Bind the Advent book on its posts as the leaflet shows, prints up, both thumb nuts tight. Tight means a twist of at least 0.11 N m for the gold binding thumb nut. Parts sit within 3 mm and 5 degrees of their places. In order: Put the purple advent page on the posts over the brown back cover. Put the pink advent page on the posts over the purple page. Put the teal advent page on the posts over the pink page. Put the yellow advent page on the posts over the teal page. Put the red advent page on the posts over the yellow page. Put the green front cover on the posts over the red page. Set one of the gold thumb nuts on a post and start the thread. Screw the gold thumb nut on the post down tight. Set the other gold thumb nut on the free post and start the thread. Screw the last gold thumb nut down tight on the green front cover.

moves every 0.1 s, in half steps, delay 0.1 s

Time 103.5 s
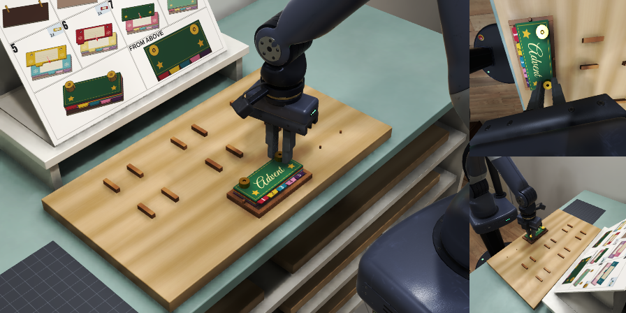C540 R520699487500600500422500563017e558571457

R500500500500604503500
R500500500500604503500
R503500500501604502500
R503500500500606500500
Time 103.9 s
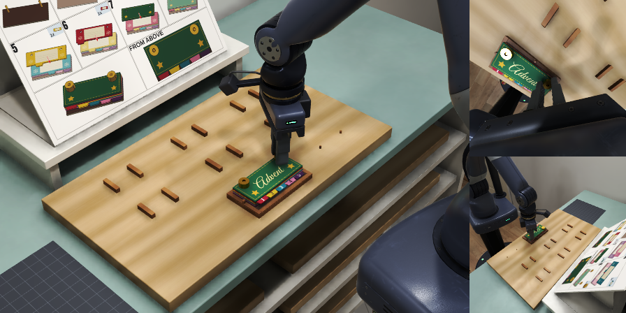C540 R519699487500600500498500600017e558571457

R503500500498600501510
R501500502500562500508
R500500500500522500500
hold
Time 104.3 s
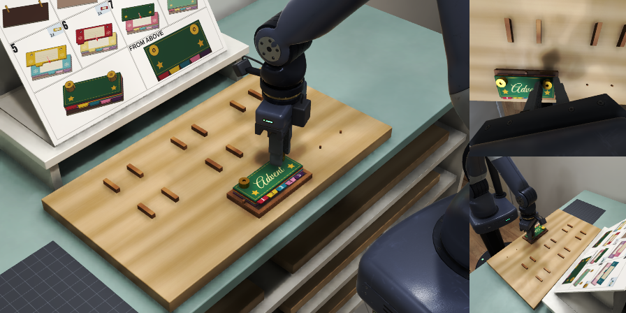C540 R519699487500600500544500590025e558571458

R503500500500494500500
R503500500500456500500
R503498500500416500500
R502498499500398500500
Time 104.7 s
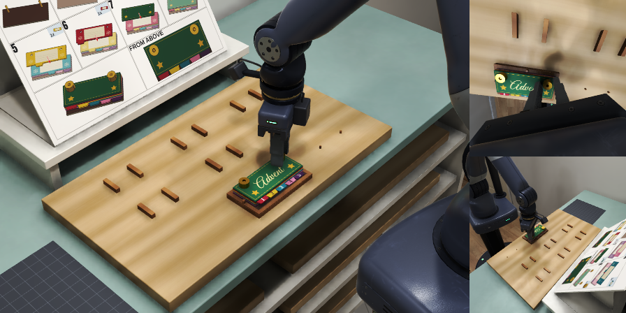C540 R519699487500600500524500597025e558571458

R502498499500394500500
R502500499502394499500
R503500500502394499500
R501498502500394500500
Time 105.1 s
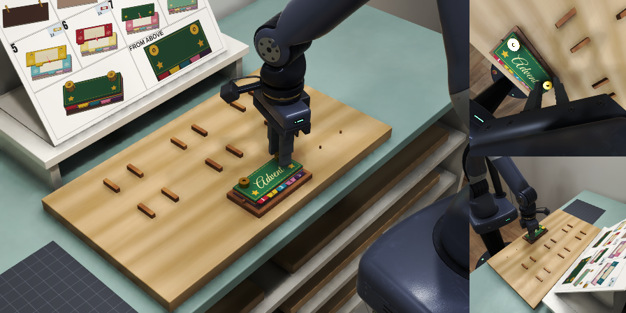C540 R519699487500600500440500580025e558571457

R501498502500394500500
R502498499500396500500
R502500499500394500500
R503500500502394499500
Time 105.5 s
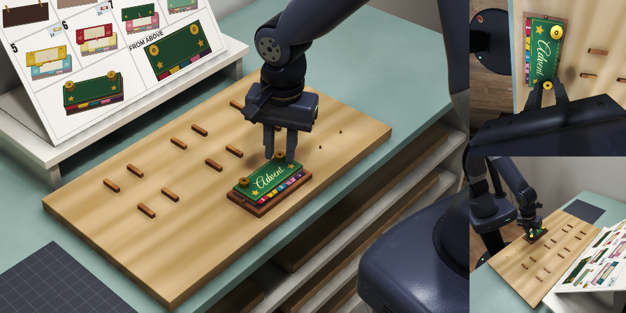C540 R519699487500600500401500515025e558571457

R503500500500394497500
R502498499499394498500
R500498500500396500500
R501498502500394500500
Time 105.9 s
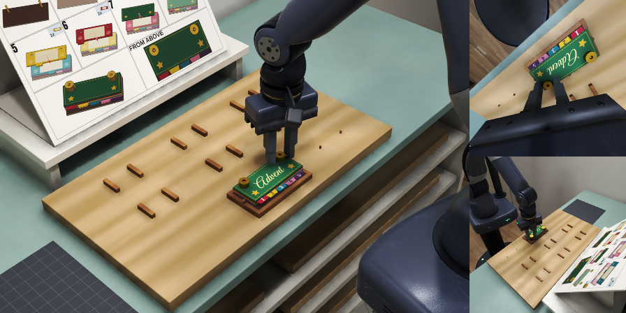C540 R519699487500600500414500449025e558571458

R502500499502394499500
R502500499502394499500
R502498499500394500500
R503498500500394500500
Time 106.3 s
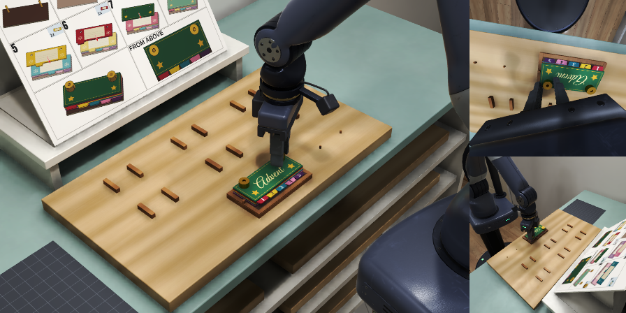C540 R519699487500600500476500403025e558571457

R503498500502394499500
R501500502502394499500
R500500500499394498500
R503500500499396498500
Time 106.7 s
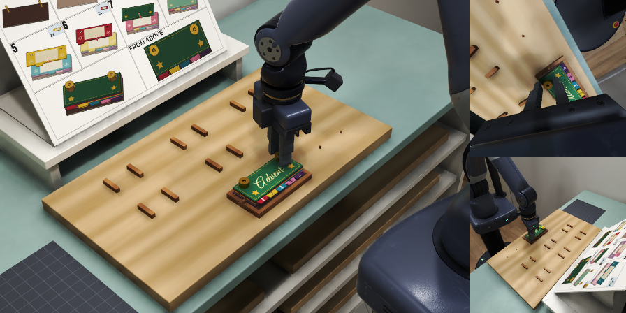C540 R519699487500600500552500415025e558571457

R503498500502396499500
R502498499502394499500
R502498499500394500500
R501500502500394500500
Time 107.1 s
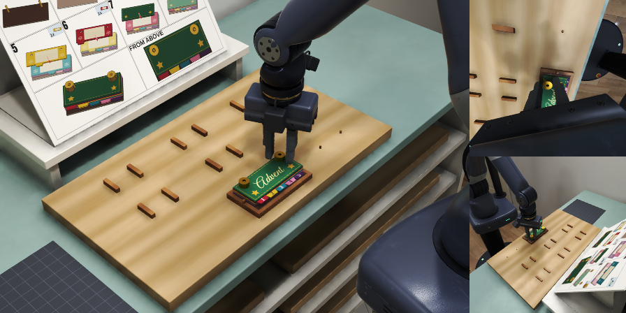C540 R519699487500600500599500485025e558571457

R501500502500392500500
R502498499500394500500
R502498499500400500500
R503500500500438500500
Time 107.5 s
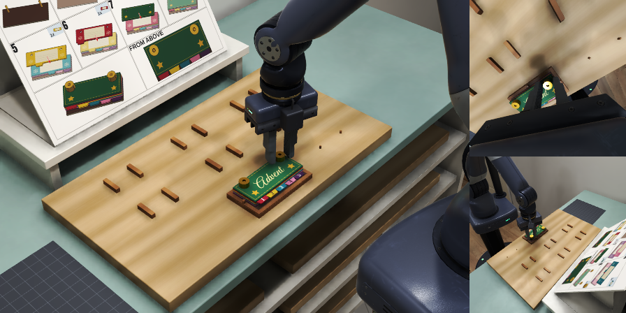C540 R519699487500600500586500551025e558571458

hold
hold
R502498499500500500489
hold
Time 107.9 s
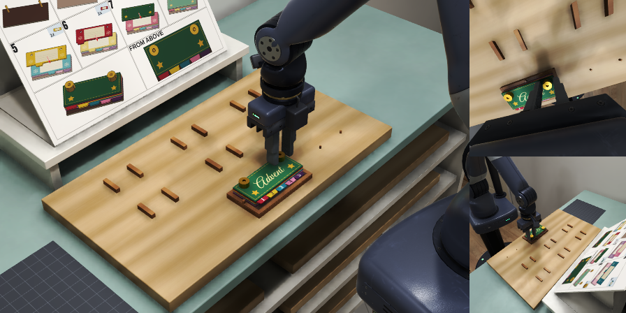C540 R520699487500600500575500566025e558571458

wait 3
R501500502500500500496
hold
hold
R502500499501544502500
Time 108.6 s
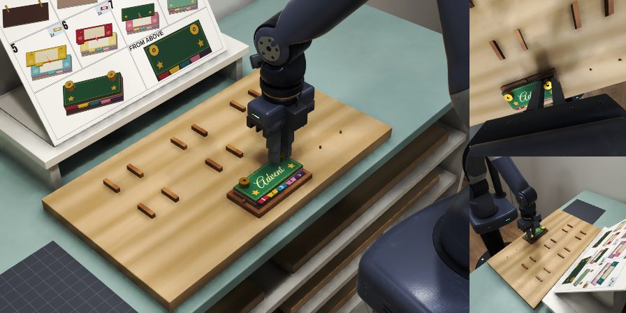C540 R519699487500600500575500567017e558571458

R502500499501588502500
R503500500500604500500
R503500500498606501500
R503500500498606501500
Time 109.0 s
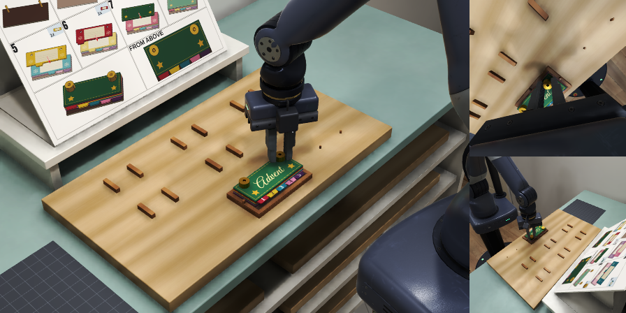C540 R519699487500600500600500502017e558571457

R503500500500606500500
R503500500500606500500
R503500500501606502500
R503500500500604503500
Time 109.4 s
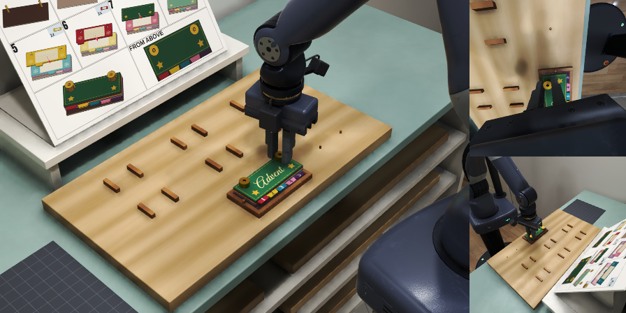C540 R519699487500600500571500430017e558571457

R503500500498604501500
R503500500500606500500
R502500499500608500500
R503500500498606501500
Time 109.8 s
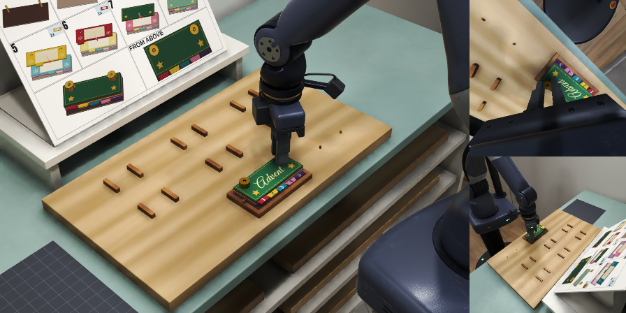C540 R519699487500600500511500401017e558571457

R503500500500606503500
R503500500500606500500
R503500500500606500500
R503498500498604501500
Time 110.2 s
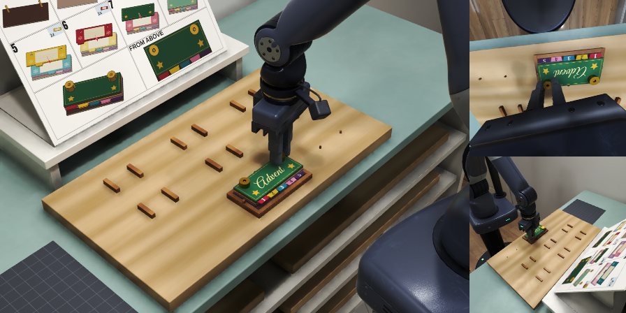C540 R519699487500600500437500422017e558571457

R503498500500606503500
R502500499501606502500
R502500499500606500500
R502500499498606501500
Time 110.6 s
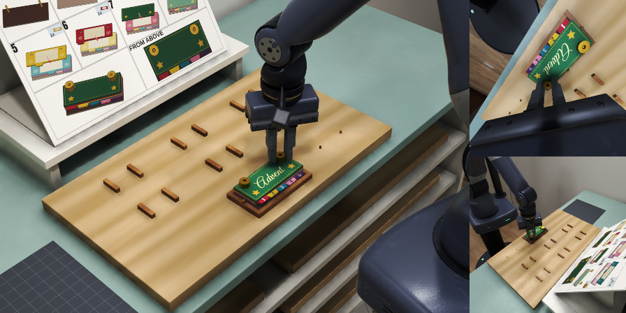C540 R519699487500600501401500489017e558571457

R503498500498606501500
R503498500500604500500
R503498500501606502500
R503500500501606502500
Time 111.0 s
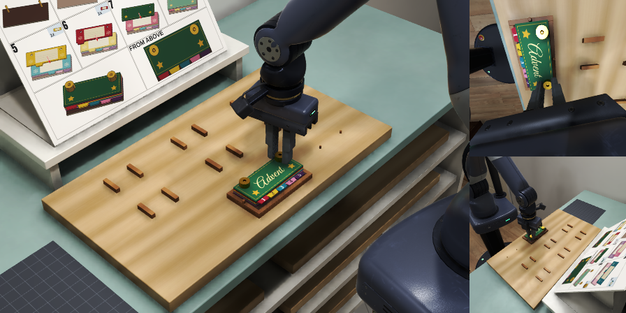C540 R520699487500600500429500570017e558571457

R501500502498606501500
R501500502498608501500
R502500499501606502500
R502500499501606502500
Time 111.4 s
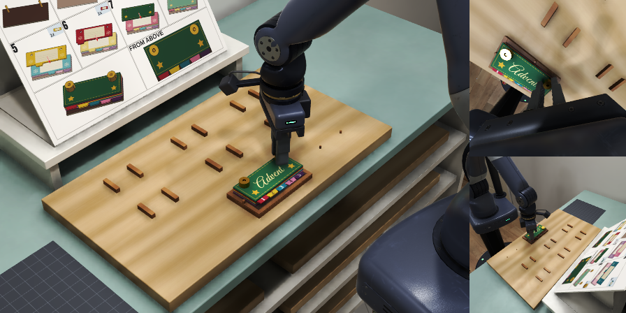C540 R519699487500600500490500599017e558571458

R503498500500598500510
R503498500500562500508
hold
hold
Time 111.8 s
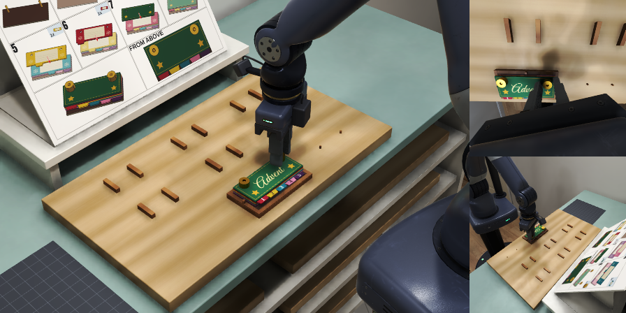C540 R520699487500600500545500589025e558571458

R500500500500492500500
R500500500500456500500
R503500500500418500500
R503498500500400500500
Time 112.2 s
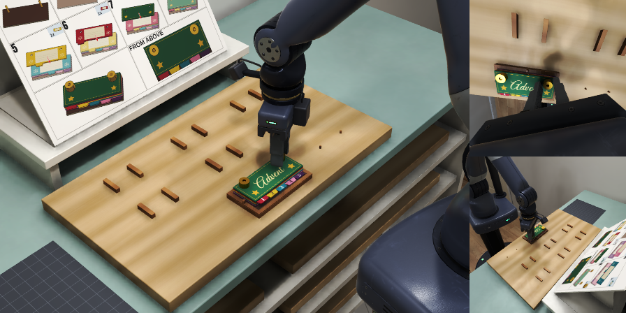C540 R520699487500600500516500599025e558571458

R502498499500394500500
R500500500500394500500
R502500499502394499500
R503498500502396499500
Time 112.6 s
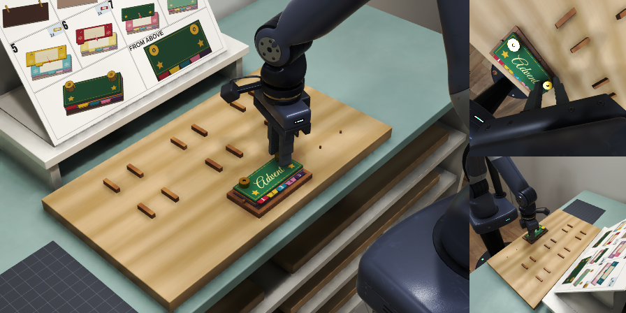C540 R519699487500600500441500581025e558571457

R503498500499396498500
R501500502499396498500
R500500500500394500500
R502498499500394500500
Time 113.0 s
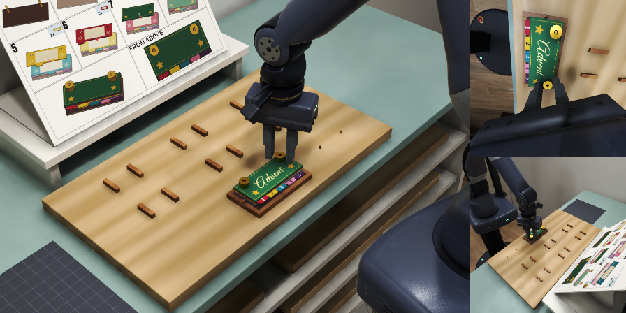C540 R519699487500600500401500515025e558571458

R503498500500396500500
R503500500502394499500
R502500499502394499500
R502498499500396500500
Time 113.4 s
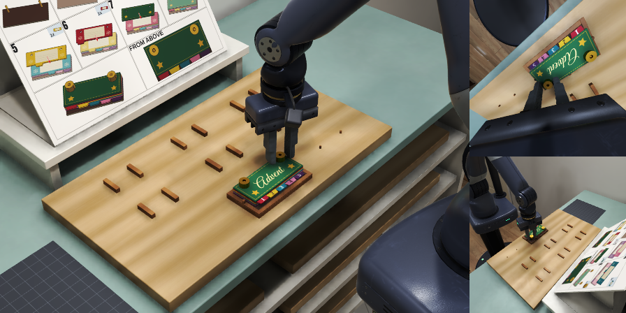C540 R520699487500600500419500441025e558571457

R501498502500394500500
R503500500502394499500
R502500499502394499500
R502498499499394498500
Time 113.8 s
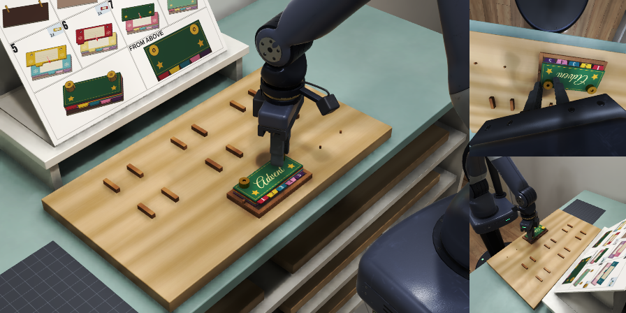C540 R520699487500600500485500401025e558571457

R501498502499396498500
R501500502502394499500
R502500499502394499500
R502500499500394500500
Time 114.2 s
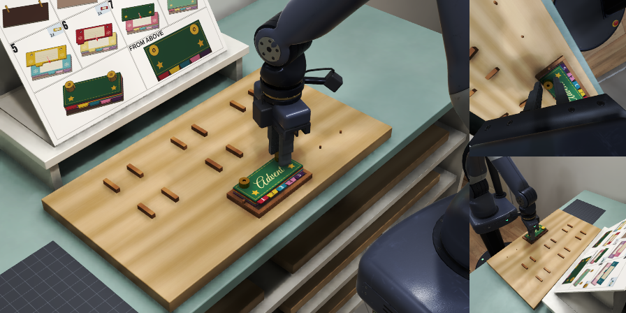C540 R519699487500600500559500419025e558571458

R503498500500394500500
R503498500500396500500
R502498499502394499500
R500500500502394499500
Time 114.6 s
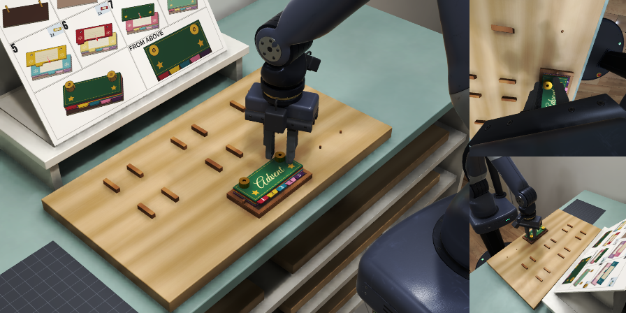C540 R520699487500600500597500475025e558571458

R500500500500392500500
R503500500500396500500
R503498500500402500500
R502498499500436500500
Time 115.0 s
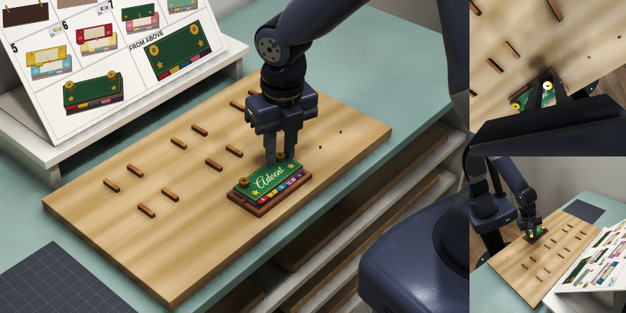C540 R520699487500600500582500558025e558571458

hold
hold
R503500500500500500489
hold
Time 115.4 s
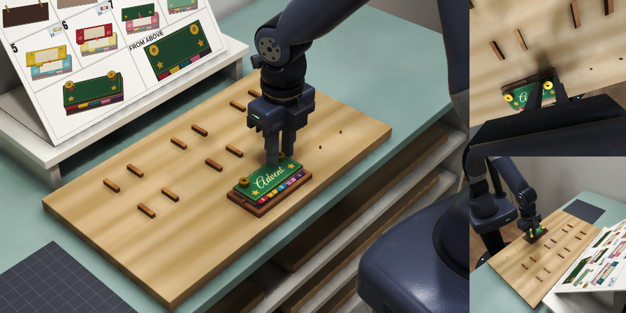C540 R519699487500600500575500566024e558571458

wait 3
R503498500500500500496
hold
hold
R501498502500544500500
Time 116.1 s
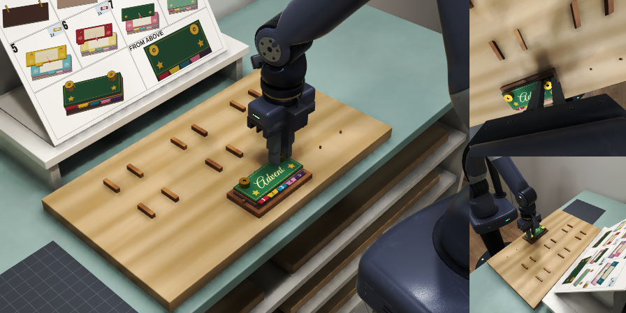C540 R520699487500600500575500566017e558571458

R501498502500588500500
R503500500500604500500
R502500499500606500500
R503500500500606500500
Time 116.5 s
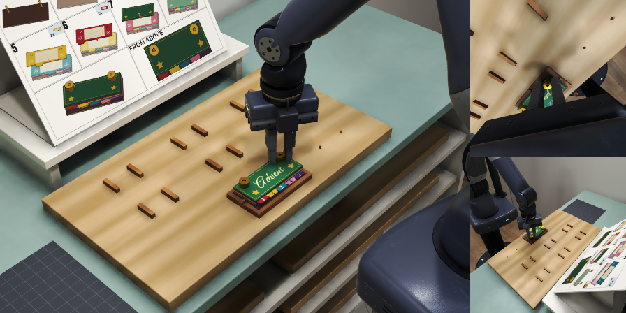C540 R519699487500600500599500511017e558571458

R503498500501606502500
R503498500501604502500
R503500500498604501500
R503500500498606501500
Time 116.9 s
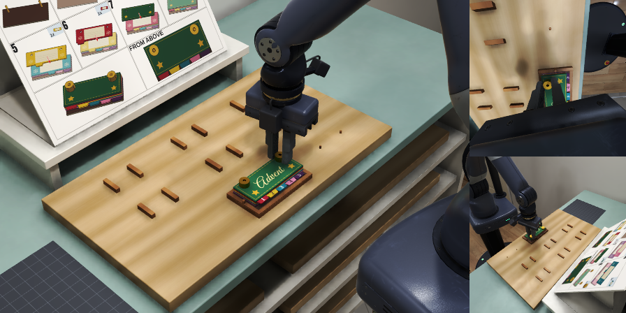C540 R519699487500600500578500437017e558571457

R503500500500606500500
R503500500500606500500
R503500500501606502500
R503500500501606502500
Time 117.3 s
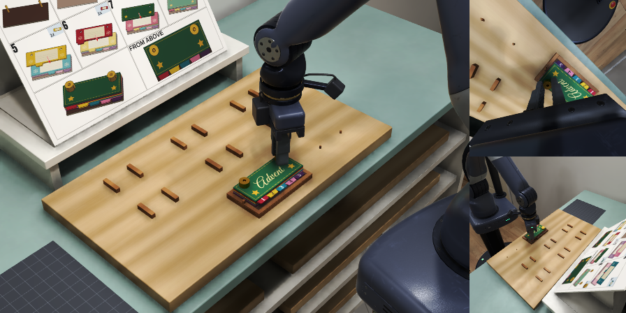C540 R519699487500600500510500401017e558571458

R503500500498606501500
R503500500498604501500
R503498500500606500500
R503500500500606500500
